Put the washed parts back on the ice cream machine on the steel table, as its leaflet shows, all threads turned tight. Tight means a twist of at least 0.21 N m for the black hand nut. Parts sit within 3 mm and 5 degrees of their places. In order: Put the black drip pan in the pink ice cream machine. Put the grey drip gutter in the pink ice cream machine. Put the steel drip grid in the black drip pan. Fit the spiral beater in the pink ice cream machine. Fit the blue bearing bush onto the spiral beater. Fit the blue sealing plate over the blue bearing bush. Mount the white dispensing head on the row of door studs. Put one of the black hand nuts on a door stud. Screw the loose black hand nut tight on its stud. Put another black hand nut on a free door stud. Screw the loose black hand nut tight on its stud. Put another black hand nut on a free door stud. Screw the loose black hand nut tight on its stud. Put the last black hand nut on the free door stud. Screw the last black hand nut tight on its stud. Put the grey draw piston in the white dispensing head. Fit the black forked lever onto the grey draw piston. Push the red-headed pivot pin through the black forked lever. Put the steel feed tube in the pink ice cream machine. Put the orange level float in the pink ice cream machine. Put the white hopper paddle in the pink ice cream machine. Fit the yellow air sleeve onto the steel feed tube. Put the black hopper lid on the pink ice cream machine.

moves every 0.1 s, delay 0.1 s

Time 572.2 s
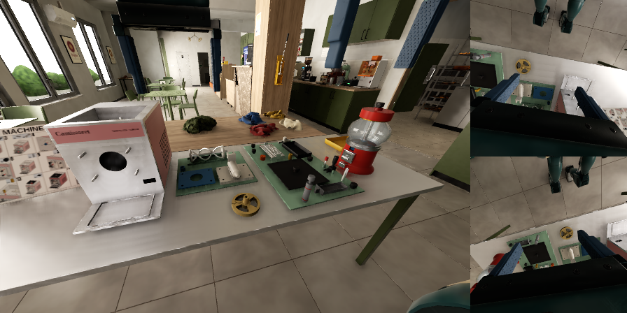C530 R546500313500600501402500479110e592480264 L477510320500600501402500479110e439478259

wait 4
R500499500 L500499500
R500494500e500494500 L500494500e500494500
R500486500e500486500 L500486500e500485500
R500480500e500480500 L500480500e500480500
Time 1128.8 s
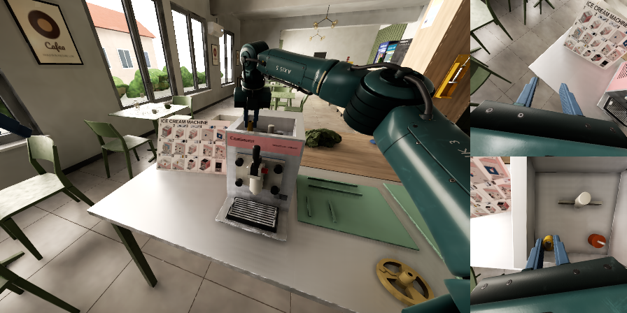C530 R514548386501596526600501493020e558514314 L381531327487576563598500521045e368521227

R501506500500500500500
R500506500
R499505499
R500505499
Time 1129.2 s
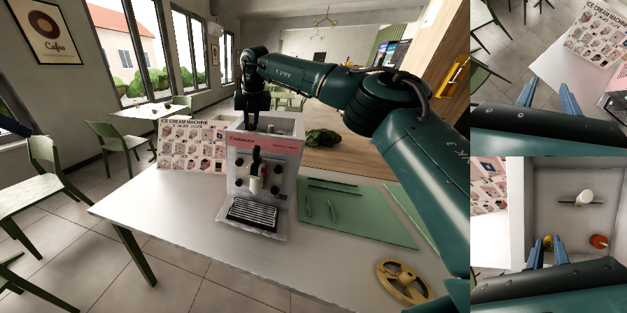C530 R513550386501596526600501493020e559515315 L381531327487576563598500520045e368521227

R500506500
R500506500
R500506500
R500506500
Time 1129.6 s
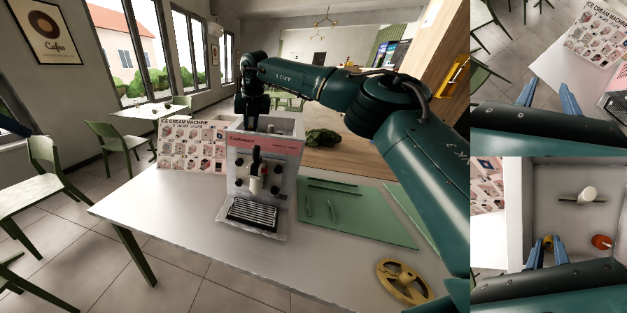C530 R513553386501596526600501493020e560516315 L381531327487576563598500520045e368521227

R500506500
R500506500
R500506500
R500505500
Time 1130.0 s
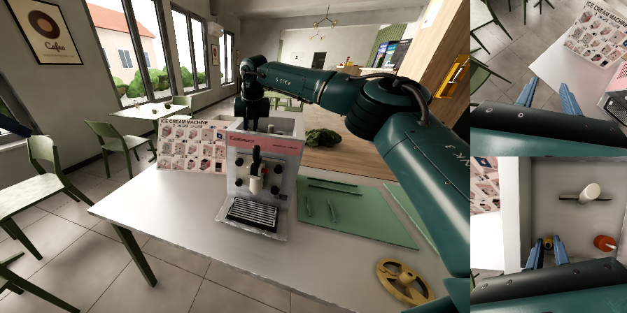C530 R513555386501596526600501493020e560517315 L381531327487576563598500520045e368521227

R500504500
R500504500
R500505500
R500505500
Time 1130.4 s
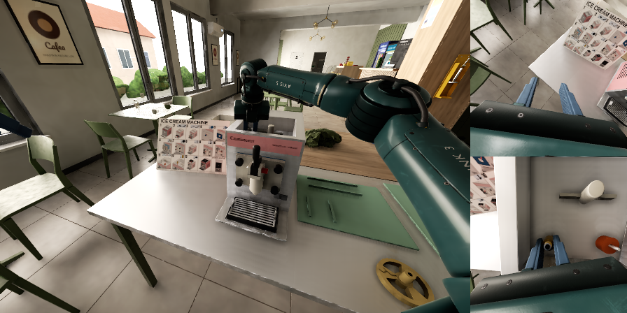C530 R513557386501596526600501493020e561517316 L381531327487576563598500520045e368521227

R500505500
R500504500
hold
R500503500499500500500
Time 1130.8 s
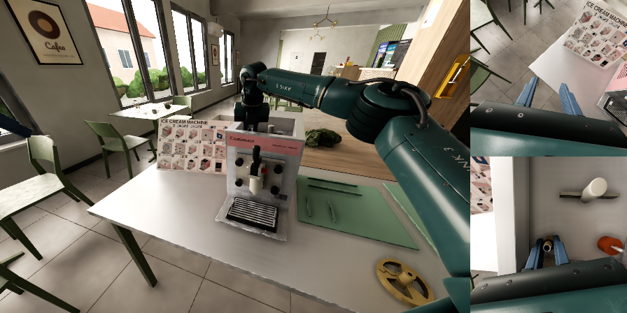C530 R513558386501596527600501493020e562518316 L381531327487576563598500520045e368521227

hold
hold
R500501500
R500500500500500500513
hold
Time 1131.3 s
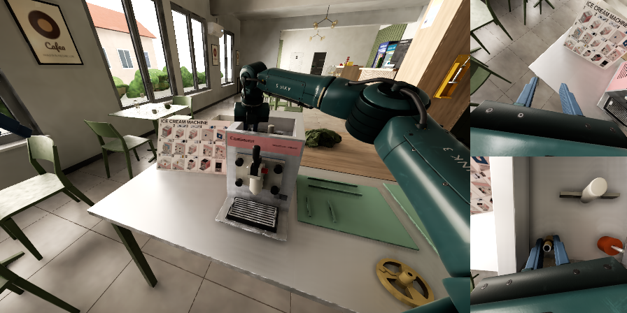C530 R513558386501597526600501493022e561518316 L381531327487576563598500520045e368521227

R500499500
hold
hold
hold
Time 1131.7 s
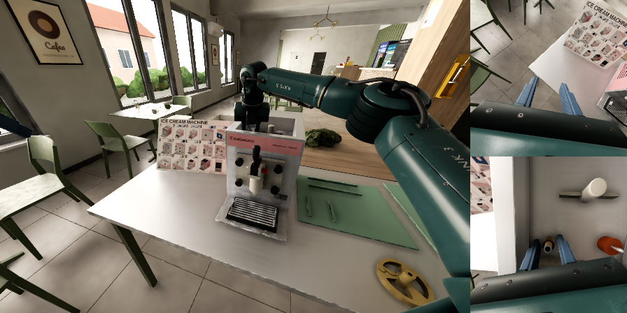C530 R513558386501596526600501493033e561518316 L381531327487576563598500520045e368521227

R500489500
R500478500
R500473499
R500473500
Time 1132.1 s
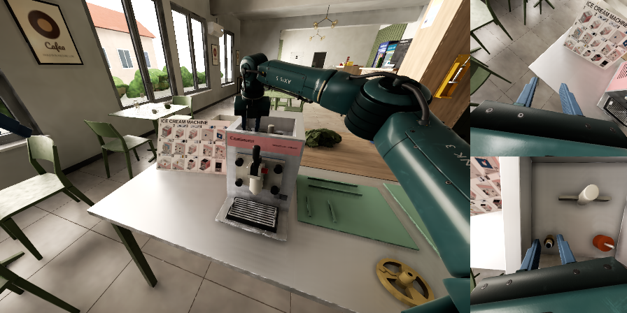C530 R514551386501596526600501493033e559515315 L381531327487576563598500520045e368521227

R500474500
R500477500
R500486500
hold
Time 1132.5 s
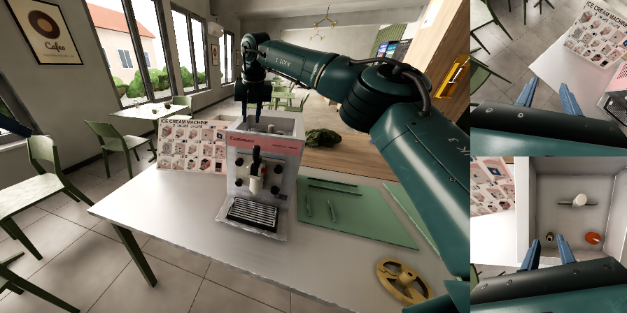C530 R514541386501597526600501493033e555511313 L381531327487576563598500520045e368521227

hold
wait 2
B500500499
B503499492
B508498480
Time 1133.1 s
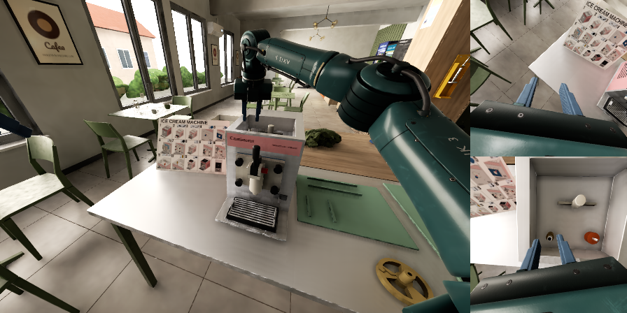C530 R514541386501596526600501493033e555511314 L381531327487576563598500520045e369521227

B513496466
B518495453
B522494442
B524493434
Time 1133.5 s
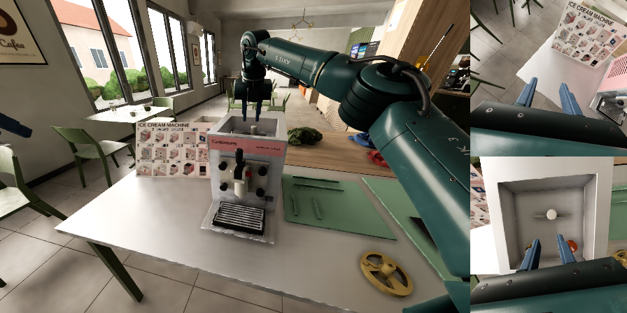C530 R514541386501596526600501493033e552511313 L381531327487576563598500520045e368521222

B526492429
B527491428
B526492430
B524493434
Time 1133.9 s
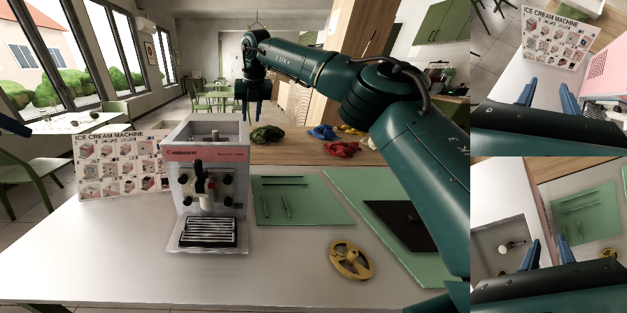C530 R514541386501596526600501493033e555511313 L381531327487576563598500520045e368521227

B521494442
B518494451
B513496464
B508498478
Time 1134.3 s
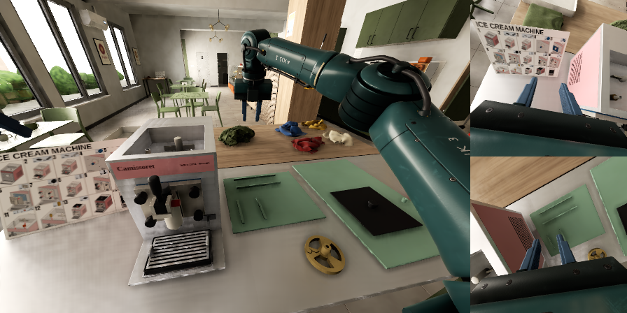C530 R514541386501597526600501493033e554511313 L381531327487576563598500521045e368521225

hold
hold
hold
hold
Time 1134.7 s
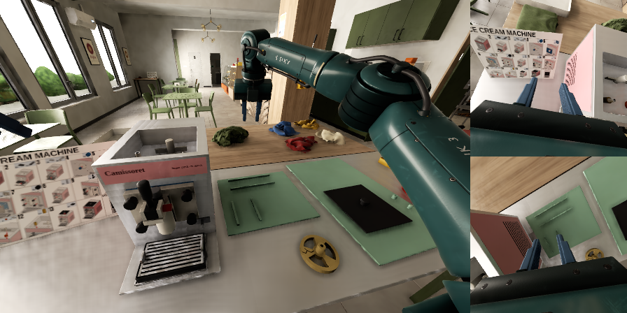C530 R514541386501596526600501493033e555511314 L381531327487576563598500521045e368521227

hold
hold
hold
R521509496502496500503
R542519492503493501505
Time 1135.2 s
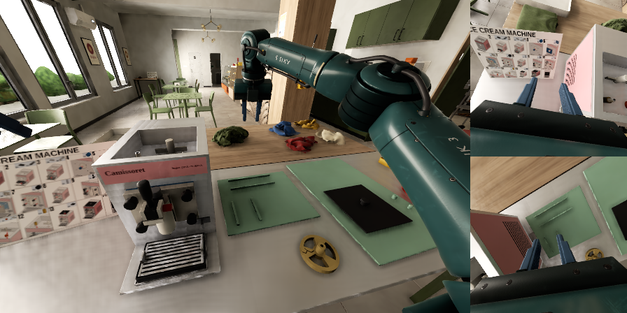C530 R517543385501596527600500496036e561512313 L381531327487576563598500520045e369521227

R555523490503491502500
R555524489503490502500
R553524489504490502500
R553524489504491501505
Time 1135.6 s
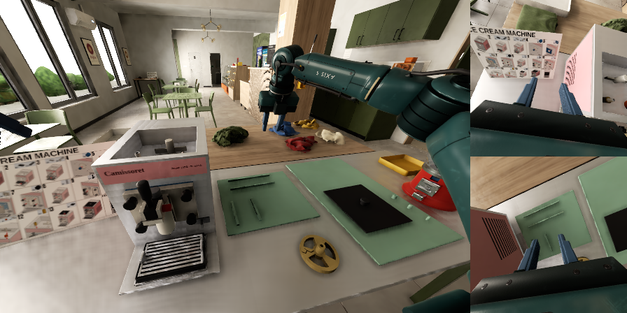C530 R537552381495595532600503508038e590519307 L381531327487576563598500520045e368521227

R555524489503491501500
R553523489503490502500
R554524490503490501500
R553523490504491501505
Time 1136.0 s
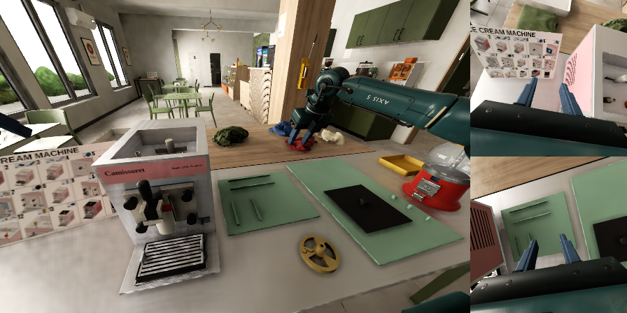C530 R564564376487592537597504525043e611529294 L381531327487576563598500520045e368521227

R553524489504491502500
R554523489504490502500
R554523489503490501500
R554524489503491501505
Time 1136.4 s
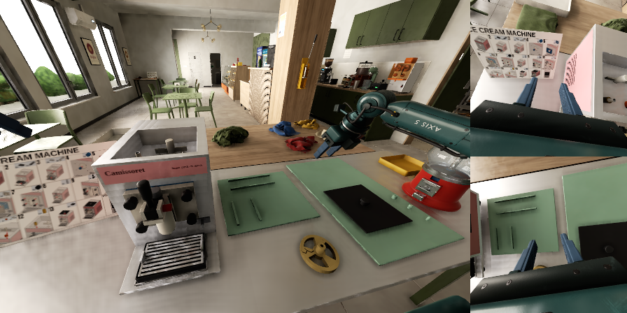C530 R585573371480589540593504537048e623538279 L381531327487576563598500520045e368521227

R553524489504491501500
R553523490504490501500
R554523490504490501500
R554524489504490501505
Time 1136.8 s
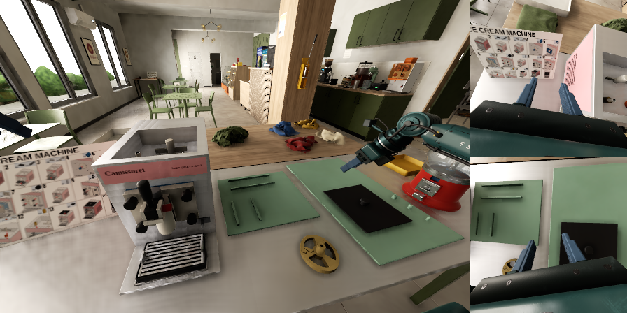C530 R608583367473587542586503550053e627543269 L381531327487576563598500520045e368521227

R554524488504491501500
R554524489504491501500
R549524490504491501500
R542525492503491501500
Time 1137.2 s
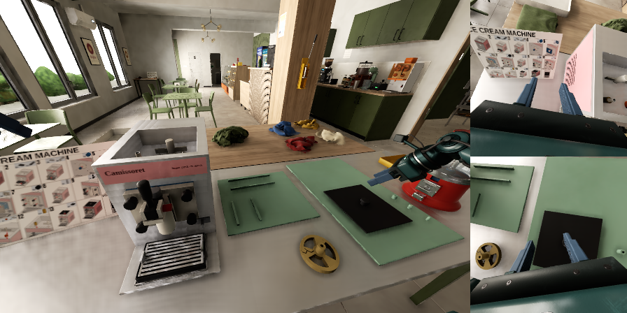C530 R632594362465583543579502562058e628545268 L381531327487576563598500520045e368521227

R531527496503494500500e492501521 Le500500499
R517529501502496500503
R505530505
R496531506
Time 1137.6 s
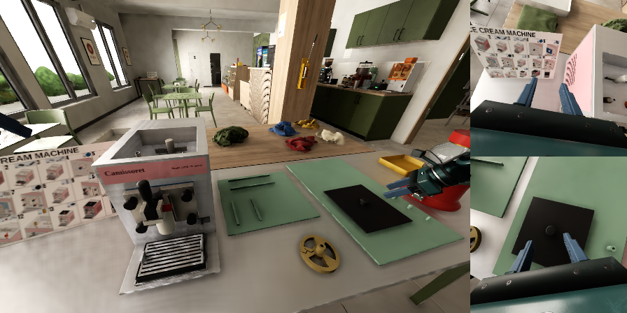C530 R643606361460581542573500568061e624547277 L381531327487576563598500520045e368521227

R496521504
hold
hold
R500500500
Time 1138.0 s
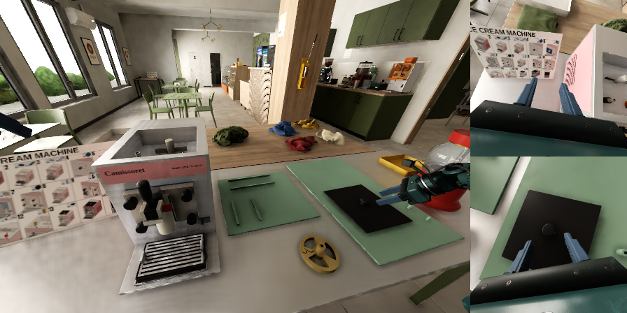C530 R642613362460582542573500568061e623548279 L381531327487576563598500520045e368521227

hold
hold
hold
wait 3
R496509505
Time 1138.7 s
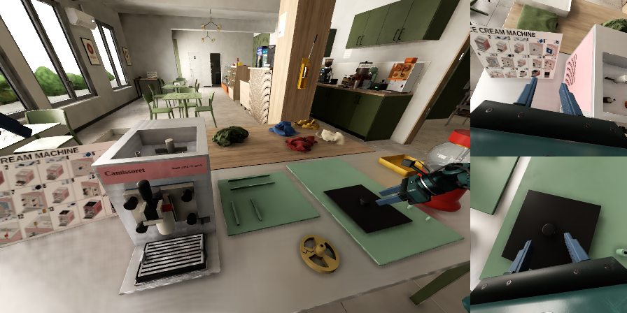C530 R642613362461582542573500568061e623548279 L381531327487576563598500520045e368521227

R492518510
R490520511
R492516509
R494512506
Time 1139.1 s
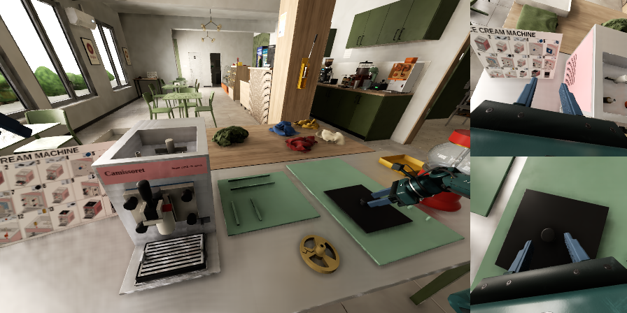C530 R638620366461582542573500568061e619552285 L381531327487576563598500520045e368521227

R495511505
R496510505
R496509505
R497505503
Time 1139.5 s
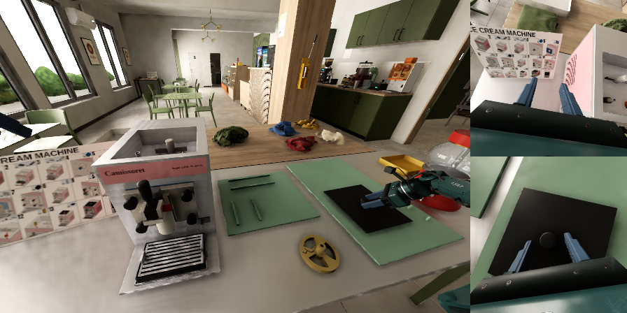C530 R636625368460582542573500568061e617555288 L381531327487576563598500520045e368521227

hold
hold
hold
R500500500500500500460
R500500500500500500460
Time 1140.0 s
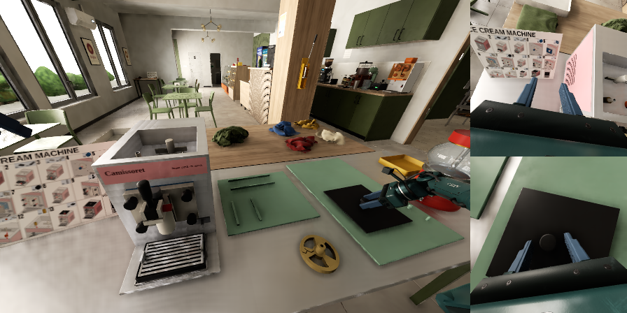C530 R636625369461582542573500568060e617555288 L381531327487576563598500520045e368521227

R501500500500500500460
R501500500500500500460
R500500500500500500460
R499500500500500500467
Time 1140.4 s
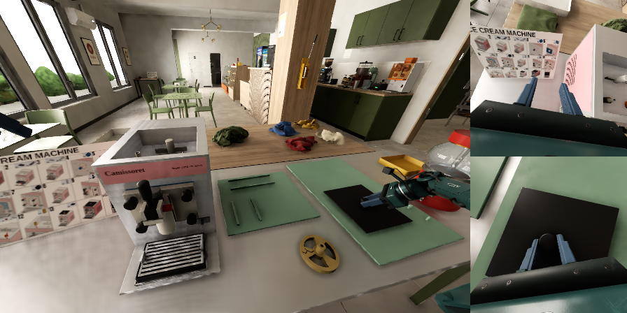C530 R636625369461582542573500568031e617555288 L381531327487576563598500520045e368521227

hold
hold
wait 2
R500488500
R500476500
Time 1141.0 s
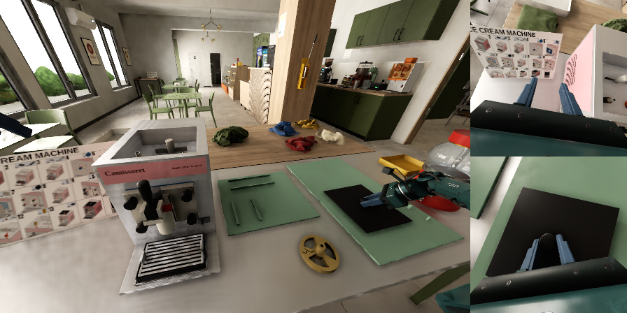C530 R636625368461582542573500568031e617554287 L381531327487576563598500520045e368521227

R497468500
R491465499501500500500
R478462496
R466458494
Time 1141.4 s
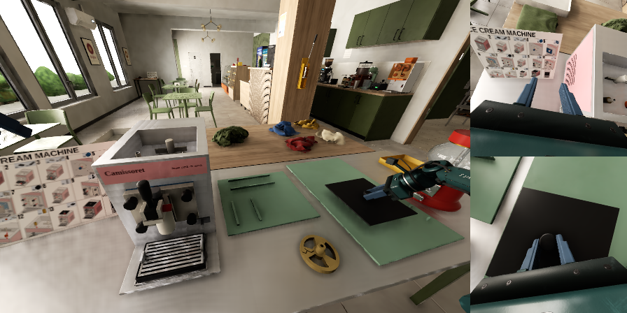C530 R633611368461582542573499568031e624546278 L381531327487576563598500520045e368521227

R460455494
R458455493
R457455493500500501500
R457454493
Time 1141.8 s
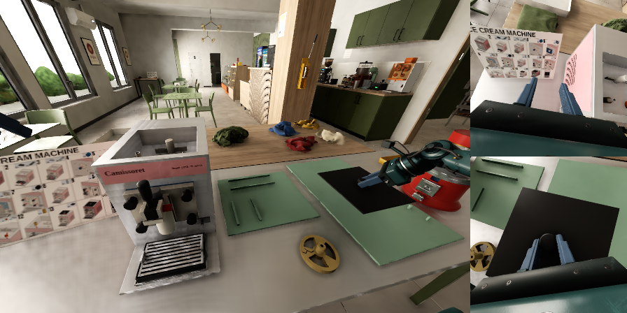C530 R616592365462582543573499568031e628544267 L381531327487576563598500520045e368521227

R457454493500500500500
R456454494
R456455494500500501500
R457455493
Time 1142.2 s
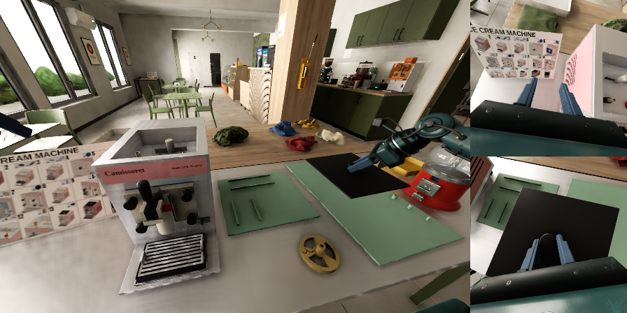C530 R595570362462582543574499567031e628542267 L381531327487576563598500521045e368521227

R458456493
R457457493500500500500e493486515
R454461493e492482516
R451468494
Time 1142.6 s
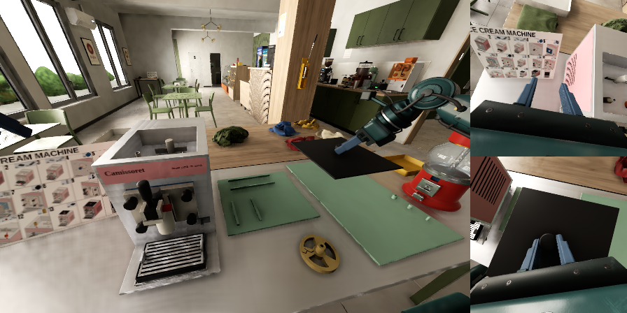C530 R575552359462582543574499567031e625536273 L381531327487576563598500520045e368521227

R446478494
R442485494
R440489494500500501500
R440490494e480478523
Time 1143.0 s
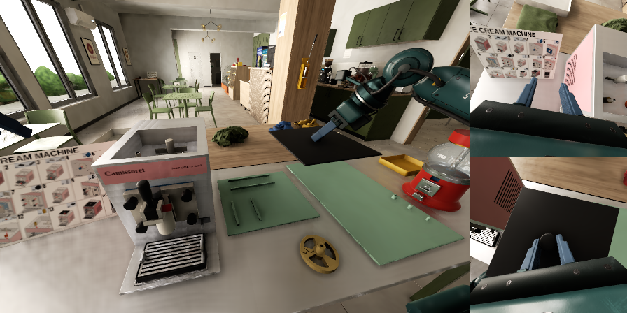C530 R551544357462582543574499567031e619529283 L381531327487576563598500521045e368521227

R439490494
R440489493
R441490493
R441490494
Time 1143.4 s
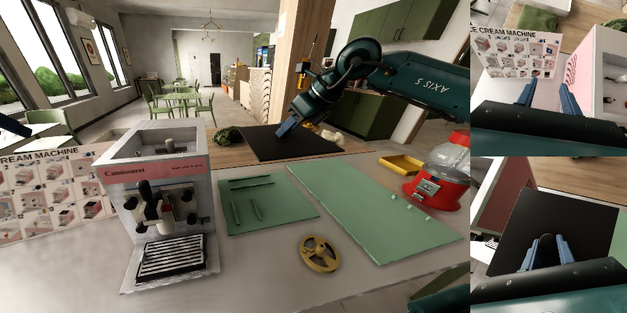C530 R524540354462582543574500567031e606519295 L381531327487576563598500521045e368521227

R440490495e459475522
R439490494
R440490493501501500500
R441490494
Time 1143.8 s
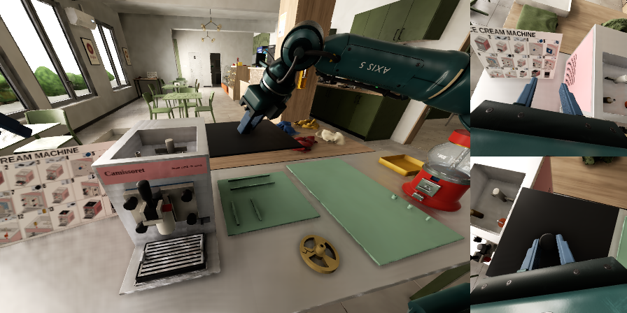C530 R500537352462582543574500567031e587509304 L381531327487576563598500521045e368521227

R440490494
R440490494e446484507
R440490494e444486503
R441490495e444491500
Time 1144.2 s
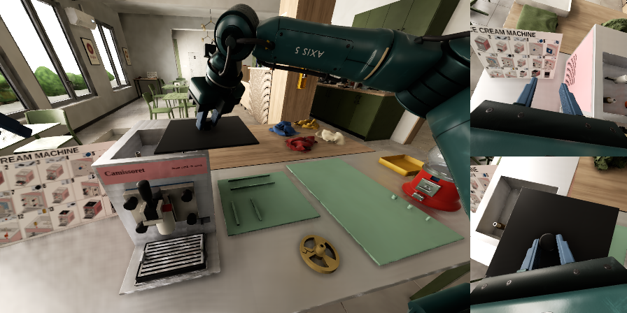C530 R474533349462582543575499566031e562502308 L381531327487576563598500521045e368521227

R445492497e445495498
R451495501e450500496
R463500509e461505497
R476506517
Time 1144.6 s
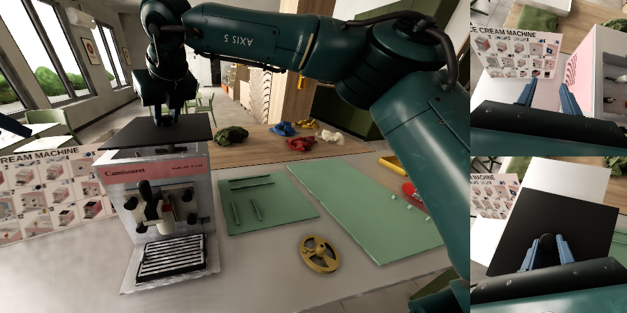C530 R449531349462582543575499566031e540502306 L381531327487576563598500521045e369521227

R488511524
R494514527
R498510518
hold
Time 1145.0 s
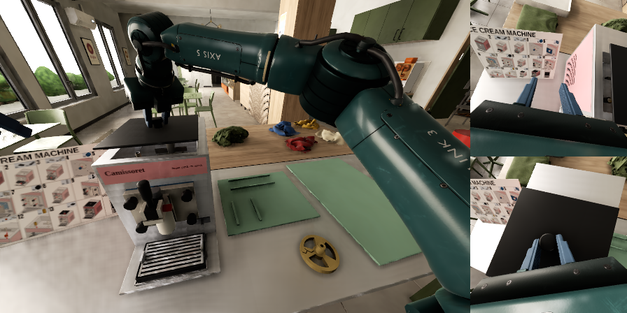C530 R445536358462582543575500566031e533507308 L381531327487576563598500521045e368521227

hold
hold
hold
hold
hold
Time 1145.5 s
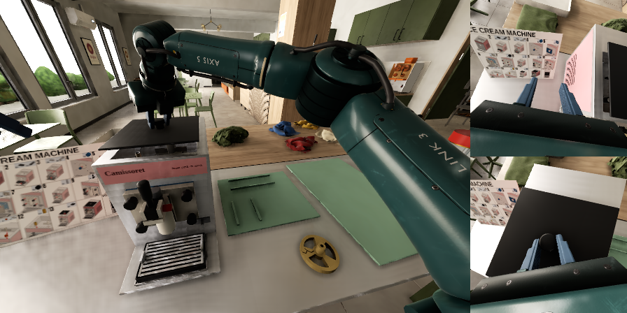C530 R445536359462582543575499566031e533507308 L381531327487576563598500520045e368521227

R500499500
R500501501
R500504501501500500500
R500505500502500499500
R501504500502500499500
